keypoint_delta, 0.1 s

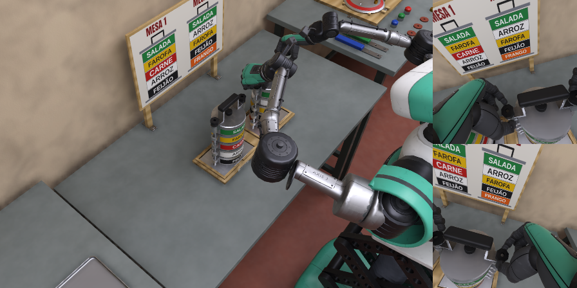R 232 962 1183, -27 94 -23, -65 0 76, 9, tips 14 30 124, 15 63 125, 7 45 62, -10 43 56, -22 42 51. L 139 962 1075, 16 94 30, 88 0 -48, 20, tips 15 -22 125, 15 -71 126, 6 -43 74, -10 -40 66, -22 -39 59. Base. Camera 1201, 0 76 65, 100 0 0

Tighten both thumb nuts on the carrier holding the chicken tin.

R498499499494499507506499493t515540479i508465482m500500500r500499500l500500500 L499501500496501503504501498t500500500i500500500m500500500l500500500 B500500500
